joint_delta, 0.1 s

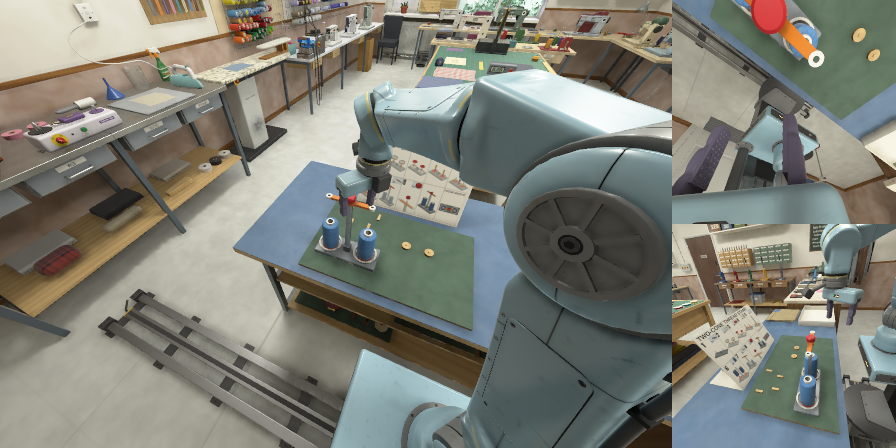R joints -47 14 -7 95 -23 84 144, 401 300 325, 0 0 -100, 78 -62 0, 60. Torso joints 489. Base. Head 23 48. Camera 13 216 675, 62 26 -74, 39 -92 0

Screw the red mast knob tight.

R495471501529496502505500 B500500500
